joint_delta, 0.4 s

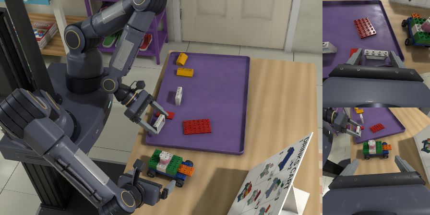R joints 42 32 8 91 31 73 51, 449 -308 120, 15 81 -57, 98 -19 0, 110. L joints -17 60 25 136 41 -75 145, 391 -13 31, 77 -17 -62, -22 -98 0, 82. Torso joints 516. Base. Camera 691 -958 1093, -21 68 -71, 97 22 -7

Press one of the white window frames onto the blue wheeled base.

L499499501499503501498472 B500500500
